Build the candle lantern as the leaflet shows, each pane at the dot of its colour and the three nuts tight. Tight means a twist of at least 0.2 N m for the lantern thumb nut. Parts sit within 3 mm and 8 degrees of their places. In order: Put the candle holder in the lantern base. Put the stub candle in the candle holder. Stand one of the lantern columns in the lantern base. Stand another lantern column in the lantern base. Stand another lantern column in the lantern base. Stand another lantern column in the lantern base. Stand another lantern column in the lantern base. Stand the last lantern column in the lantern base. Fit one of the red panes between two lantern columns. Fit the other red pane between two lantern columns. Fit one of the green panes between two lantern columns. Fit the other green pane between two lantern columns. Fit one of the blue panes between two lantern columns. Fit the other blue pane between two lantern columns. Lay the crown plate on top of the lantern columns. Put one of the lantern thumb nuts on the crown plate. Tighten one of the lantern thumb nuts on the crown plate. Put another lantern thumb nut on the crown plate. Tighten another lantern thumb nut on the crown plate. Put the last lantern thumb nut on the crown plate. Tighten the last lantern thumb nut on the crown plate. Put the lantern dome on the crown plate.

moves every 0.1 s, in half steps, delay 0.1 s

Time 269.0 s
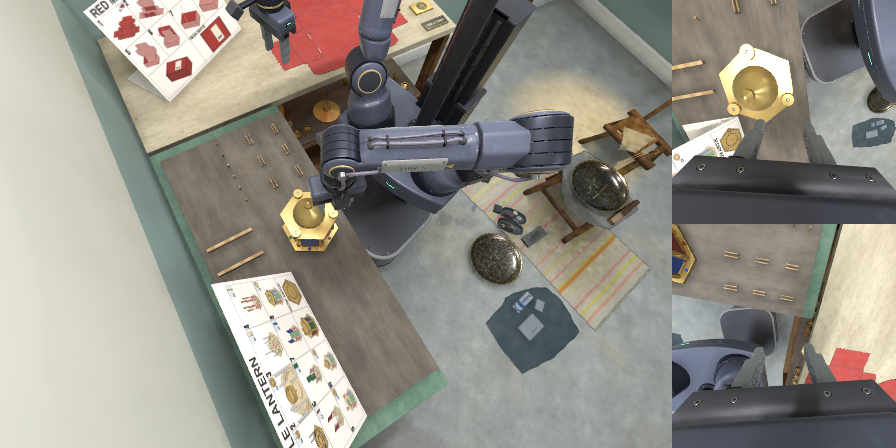C570 R470653420500600500429500570052e539593458 L510667321499600501597500526058e589600323

L599482477
L591484479
L569488483
L543492490
L519496496
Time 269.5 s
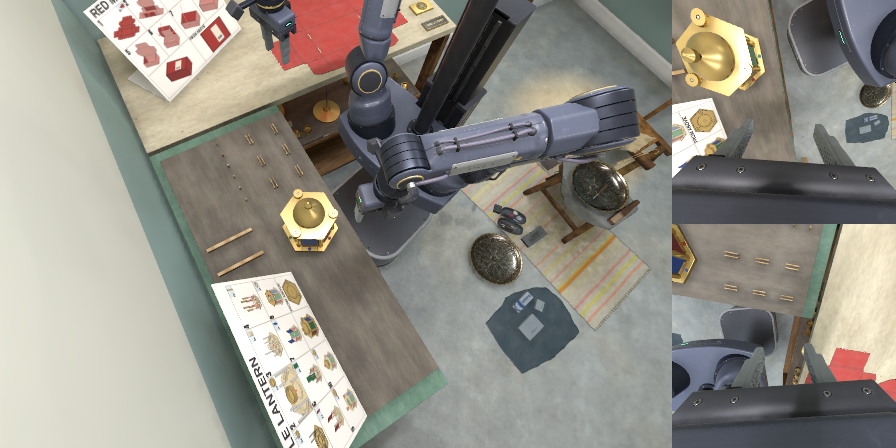C570 R470653420500600500429500570052e539593458 L533663315499600501597501526080e610595331

L507498500
hold
hold
hold
hold
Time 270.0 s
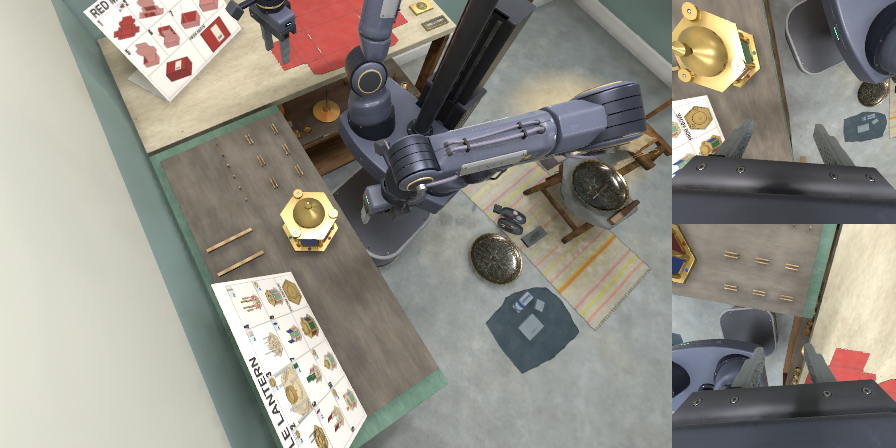C570 R470653420500600500429500570052e539593458 L536663315500600501597500526080e612595332

hold
hold
hold
hold
hold
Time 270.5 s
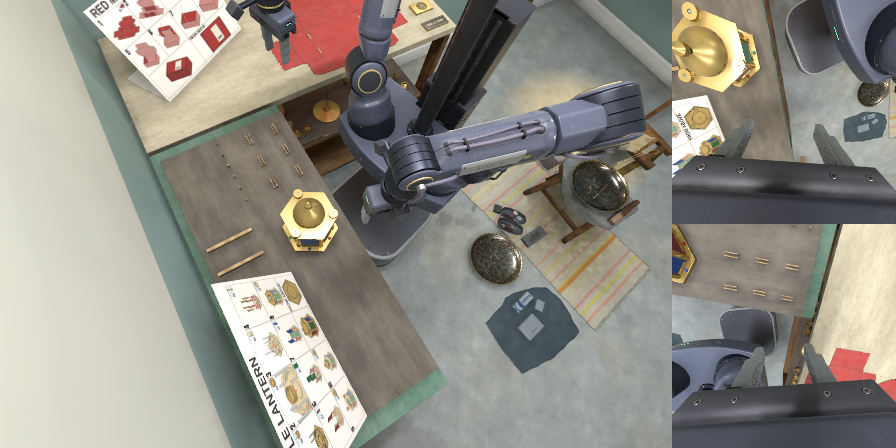C570 R470653420500600500429500570052e539593458 L536663315500600501597500526080e612595332

done
